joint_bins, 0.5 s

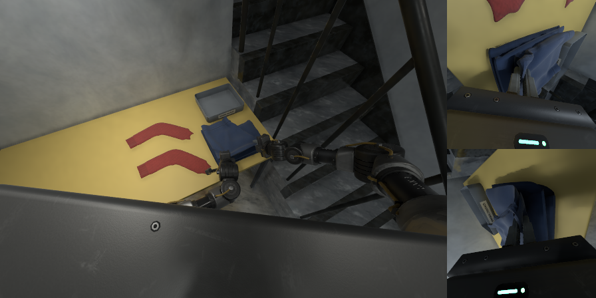R joints 53 26 -107 75 1 -25 -8, 598 -118 865, 60 38 -71, -60 -38 -71, 8. L joints 8 -7 -55 74 63 -45 -82, 494 48 865, 69 16 -71, 69 16 71, 7. Torso joints 945. Base. Camera 116 7 1623, 49 5 -87, 11 -99 0

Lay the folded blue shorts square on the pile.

125 128 127 126 132 129 126 15 126 129 127 127 122 131 132 17 128 128 128 128
